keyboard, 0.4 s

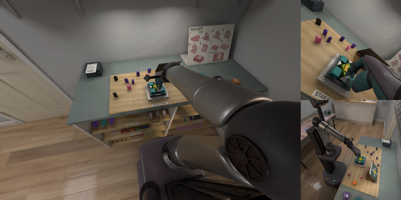R 54 473 444, 1 100 2, -21 -2 98, 5, tips 15 36 124, 24 55 126, 6 56 125, -10 42 59, -22 41 53. Base. Head -12 54. Camera 1418, 0 81 58, 100 0 0

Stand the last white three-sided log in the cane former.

> a1 f26 w3 x5
